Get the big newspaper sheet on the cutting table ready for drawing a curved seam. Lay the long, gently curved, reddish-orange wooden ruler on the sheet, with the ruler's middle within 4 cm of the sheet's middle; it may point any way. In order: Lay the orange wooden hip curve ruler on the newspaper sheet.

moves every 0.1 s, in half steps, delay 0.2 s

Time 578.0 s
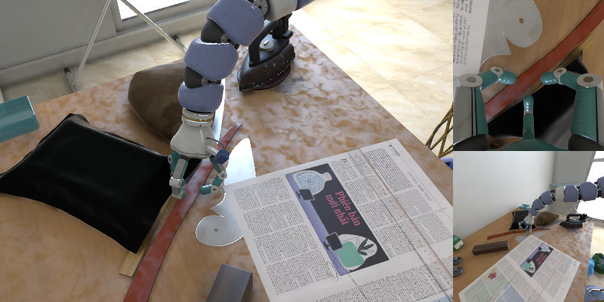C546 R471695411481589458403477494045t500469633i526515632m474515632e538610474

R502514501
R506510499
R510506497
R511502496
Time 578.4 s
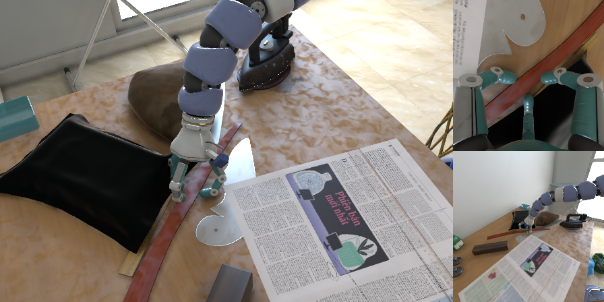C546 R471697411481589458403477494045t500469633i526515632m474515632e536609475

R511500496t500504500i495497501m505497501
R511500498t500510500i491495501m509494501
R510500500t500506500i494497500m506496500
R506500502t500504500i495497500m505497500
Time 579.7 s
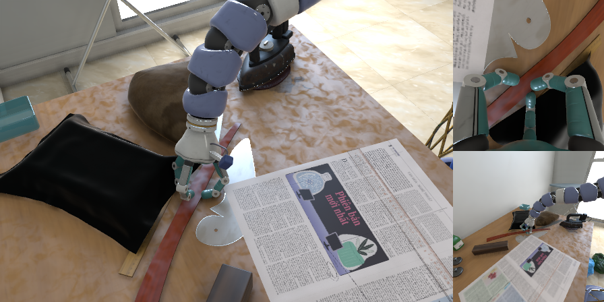C546 R473698411481589458403477495025t500475633i510506628m481516633e538611474

R501492498
R503486500t500509496i499499500m511488493
R504478498496500502500
R504474498489500504500
R506472499480500507500i500500501m508489494
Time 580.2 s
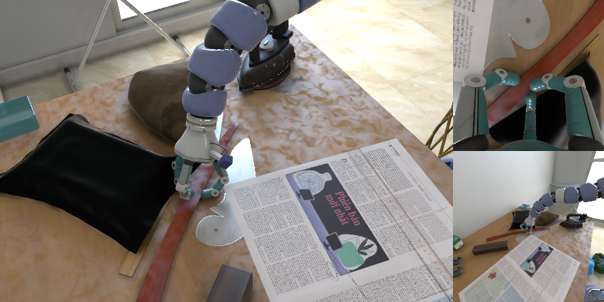C546 R473697411481589458403477495024t500475634i509506628m483516633e540611474

R506468499470500513500t500508496i502501502m505490496
R500460500465500517500t500507496i504502502m503491497
R503462502461500519500t500506497i504502503m501491498
R500462503460500520500i504502502m501492498
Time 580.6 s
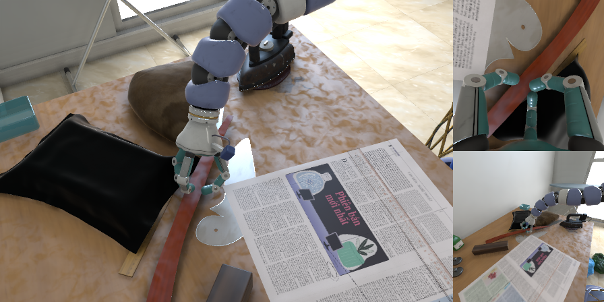C546 R473693410478584450404473497023t500475634i509506628m485516633e545615475

R502462501460500518500t500505498m500492498
R501462498463500517500i502501501m501493498
R501464498465502517500
R501464498470502513500
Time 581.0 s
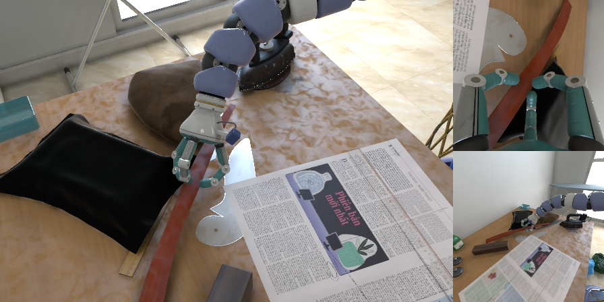C546 R473686410471569434407464503027t500475634i514508631m484516634e554621480

R500462500476502512500m504494497
R500464500481500509500i499500499m505494496
R502470501485500507500t500506497
R503474500i498499499m506493496
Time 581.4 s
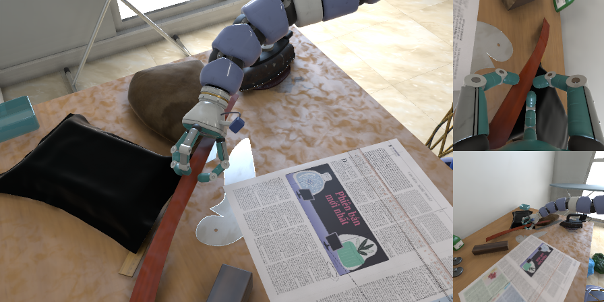C546 R472679410465553422410457511028t500475635i515508631m483515634e559625483

R504480498493500502500t500507496m507493495
R504486498t500508496i498498499m507492495
hold
Rt500507497m504492497
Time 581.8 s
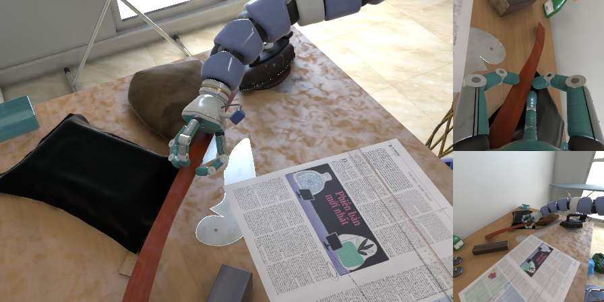C546 R472675410464548420411456514026t500475635i513508630m485516633e560625483

Rt500506497i501501501m503492497
Ri502502501m502493497
Rt500505497m501493498
R504492498i502501501m500493498
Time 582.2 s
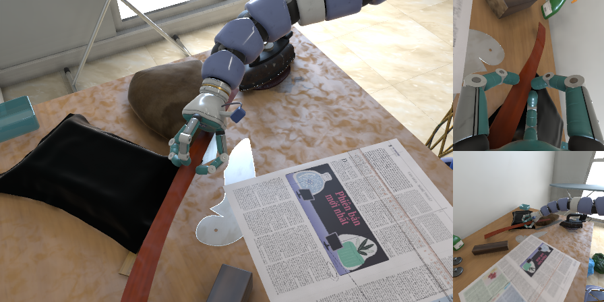C546 R472675410464547420411456514025t500475635i512507630m485516633e561625483

R507482498i502501501
R508466496
R511448496499500502500i499500500m504493497
R519432491499498502500t500507497i497498499m506492496
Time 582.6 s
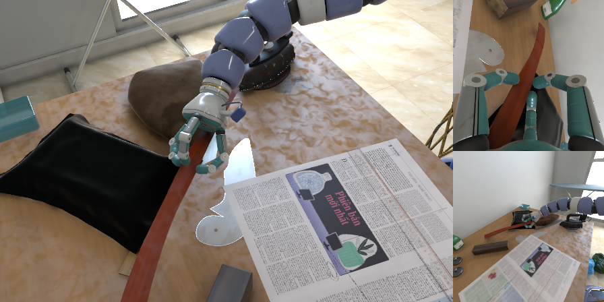C546 R473674410464547420411456514028t500475634i515509631m483516634e562624482

R538424486499494502500t500508496i496498498m508492495e540466460
R566436474500488500500i497498498e553468455
R592458466500482500500t500507496i499499499m506492495e559478457
R615480456500476500500t500506497i502501501m503492497
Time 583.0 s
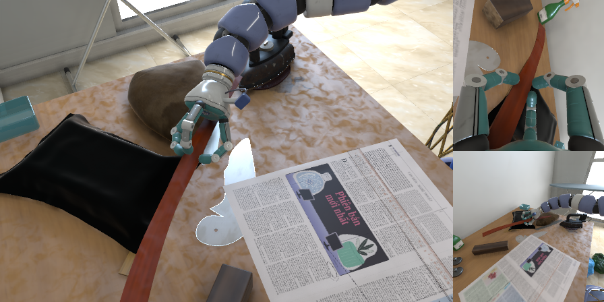C546 R476664408465547419411456513026t500475635i513507631m484516634e565621477

R624494453500472500500m501492497
R631502450498470499500t500505497i503502501m500493498
R631504450498470499500i502501501
R632504449498470499500i502501501m501493498
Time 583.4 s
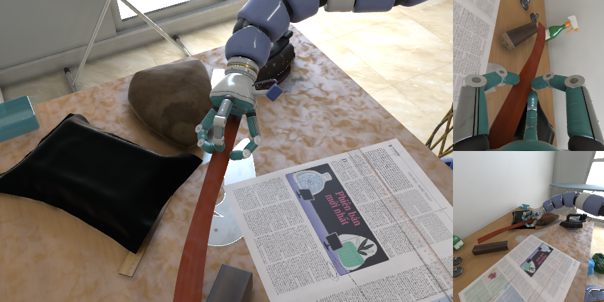C546 R494659401476547415410456501026t500475635i513508631m485517633e579618469

R631502450499470502500i500500501m503493497
R631504450500468500500t500506497i498499499m505493496
R634506450500468500500t500507497m506492496
R631506450500470500500
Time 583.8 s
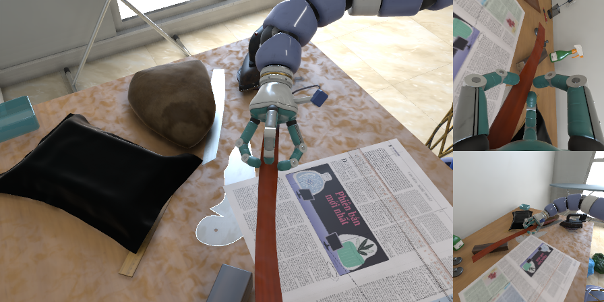C546 R516660393490547412411456486027t500475634i515508632m483516634e589618465

R628504451500470500500
R618506455500472500500
R603514462500476500500t500506497m504493497
R584526470500480500500i501500501m503493497
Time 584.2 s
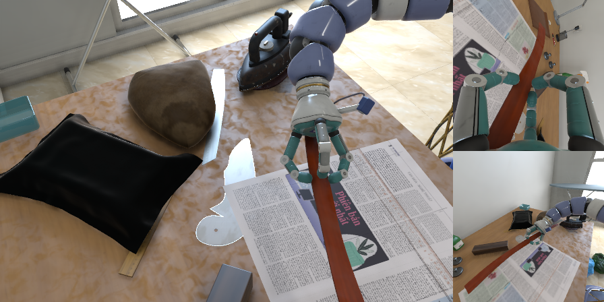C546 R537661385505547412415456471026t500475635i513507630m484516633e599618462

R564540478500486500500t500505497i501501501
R543552485500490500500i502501501m502493498e506522502
R524560491e498524506
R514564495m501493498
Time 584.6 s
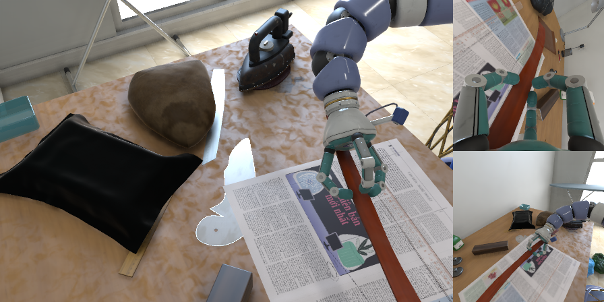C546 R551666380514548413419456462026t500475635i513508631m484516633e603621461

R507566500504498501500m502494497
R503568502509500502500m504494497
R504570501513502502500t500506497i499499499m505493496
R502570501519504504500t500507496i497498498m507493495
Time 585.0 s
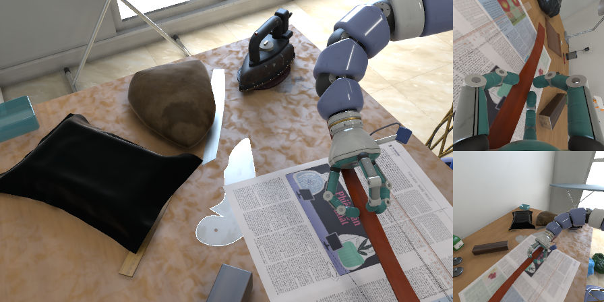C546 R553676379516548414419456460028t500475635i515508631m483516634e601626463

R500564500524504505500t500508496
R502558501531504505500
R502550501532504507500
R504538501535504506500t500507496m503492497
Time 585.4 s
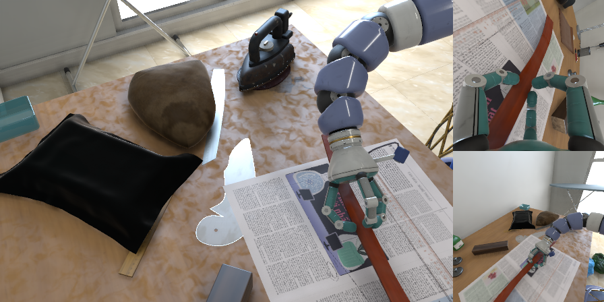C546 R553687379514556418419459458025t500475634i513507630m485516633e601628463

R504526498534504505500t500506497i501501501m502492498
R501516498532504507500t500505497i502501501
R501508498528504506500i503502502m501493499
R500504497524502505500t500504497
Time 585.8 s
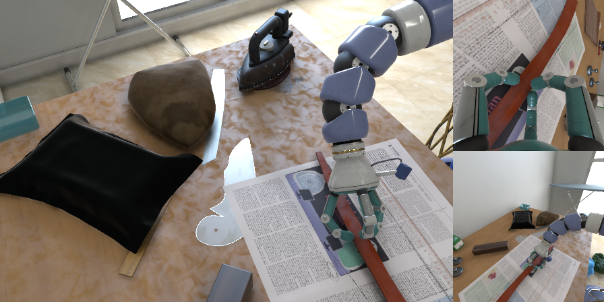C546 R553695379511572432419466451025t500475635i512507630m485516633e601626458

R501502498519502504500t500504498m501494498
Ri501501501
Rm501494498
Rm503494497
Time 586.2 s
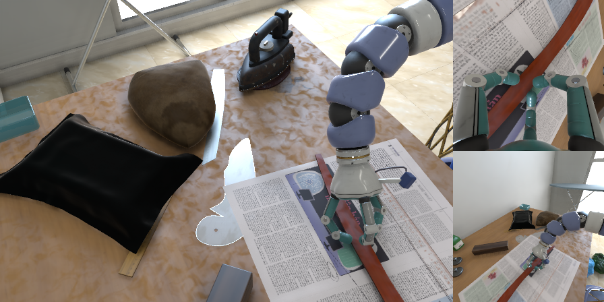C546 R552696379508580441420470449027t500475634i514508631m484516634e601623455

R503498500502500501500t500505497i499499499m504494496
Rm505494496
Rt500506497i498499498
Rt500505498m504495497
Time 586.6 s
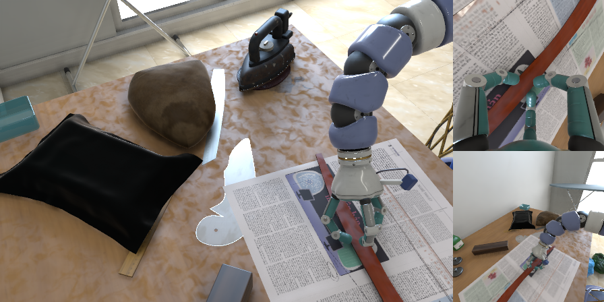C546 R552697379508582443420471448028t500475634i515509632m483516634e602623455

Rt500502499i500500501m501498499
R502496501t500499500i502501501m499500500
R502494501t500496500i504502501m497501500
R503492500t500494500i506503500m495503500
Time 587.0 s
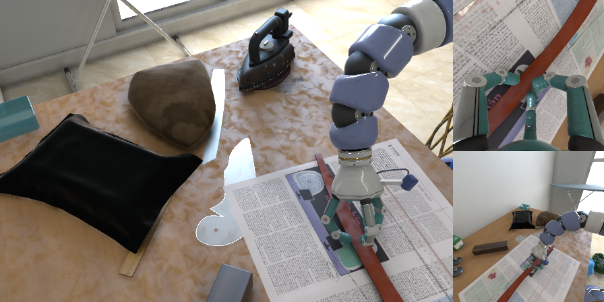C546 R552697379507582443420471448027t500475634i514508631m483516634e602623454

R503492500t500490502i514508504m488504503
R503490500t500493501i513508504m489502502
R503484500t500496501m492500502
R503476500t500499501i507504504m494500503
